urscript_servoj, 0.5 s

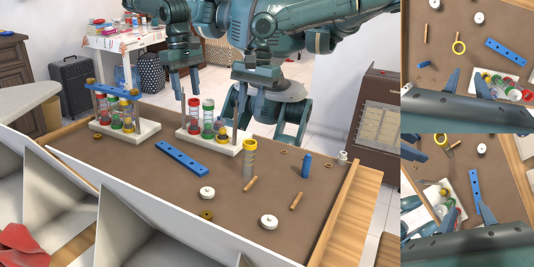R joints 105 21 -98 88 -74 76 -10, 491 -15 204, 6 20 -98, 97 -25 1, 50. L joints 122 38 -120 111 -78 69 66, 452 153 181, 17 -1 -99, 0 -100 1, 34. Torso joints 362. Base. Camera 1152 466 526, -73 -49 -48, -55 83 0
servoj([1.8402, 0.3682, -1.7187, 1.5329, -1.2855, 1.3223, -0.1803]) # right
rq_move(139) # right
servoj([2.1347, 0.6592, -2.1011, 1.9407, -1.3620, 1.1988, 1.1557]) # left
rq_move(176) # left
set_torso([0.362])
set_base([0.000, 0.000, 0.0000])

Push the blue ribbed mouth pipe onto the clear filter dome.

servoj([1.7497, 0.1401, -1.7078, 1.3759, -1.3382, 1.1042, -0.1111]) # right
servoj([2.0713, 0.9931, -2.1742, 1.9752, -1.4313, 1.2701, 0.8843]) # left
